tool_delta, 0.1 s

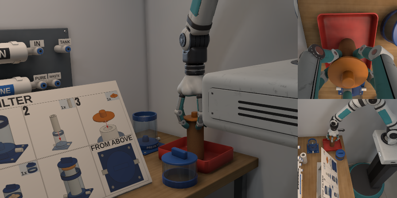R 131 283 1007, 0 100 0, -99 0 15, 46, tips 0 -30 146, 29 -9 146, 18 25 146, -19 26 146, -29 -10 146. Camera 403, -1 20 98, 100 4 0

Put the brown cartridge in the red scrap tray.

R500500503500500500485t500512495i483506492m490486492r511485492l516506493
